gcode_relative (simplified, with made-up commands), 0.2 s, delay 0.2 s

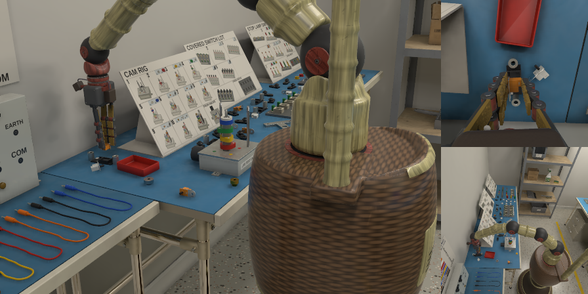R 765 -187 74, -1 0 -100, 0 100 0, 24. Base. Camera -191 1031 615, 39 -85 -35, -91 -41 -2

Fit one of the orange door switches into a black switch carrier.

G91 G1 X1.4 Y-0.7 Z-17.7 A0.0 B0.0 C0.0 S14.1
